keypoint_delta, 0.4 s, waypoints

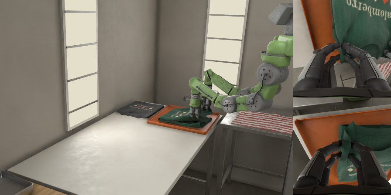R 459 692 2132, -3 100 -5, -50 -6 -86, 0, tips 19 -3 147, 18 13 147, -18 11 148, -18 -6 148. L 357 685 1948, 12 96 25, 41 -28 87, 0, tips 19 6 148, 18 -10 148, -18 -8 148, -18 8 148. Base. Camera 779, 1 28 96, 100 -3 0

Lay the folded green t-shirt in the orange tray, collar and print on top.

R503510498498499497503500505t500535474i500452464m500452462r500547460 L507511504498501497502499504t500464474i500550460m500548460r500452460
